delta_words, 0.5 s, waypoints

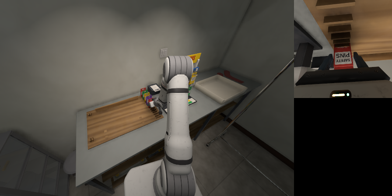R 43 653 663, -31 71 63, -90 0 -44, 68. Base. Head -14 41. Camera 715, 0 66 75, 100 0 0

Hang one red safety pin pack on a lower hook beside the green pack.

R up 4 tipaway 0 close 14 B500500500 E500500
